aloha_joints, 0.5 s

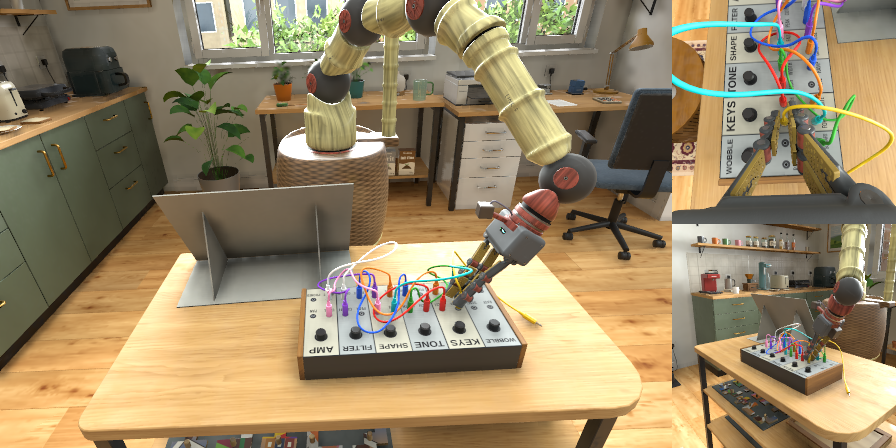R joints -32 46 27 61 -29 67 -41, 634 235 94, -1 -53 -85, -100 1 0, 10. Torso joints 243. Base. Camera 1210 -8 576, -88 1 -48, 3 100 -4
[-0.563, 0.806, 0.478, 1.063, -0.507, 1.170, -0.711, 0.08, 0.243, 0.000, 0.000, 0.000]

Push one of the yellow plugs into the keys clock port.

[-0.569, 0.841, 0.477, 1.041, -0.518, 1.176, -0.697, 0.01, 0.243, 0.000, 0.000, 0.000]
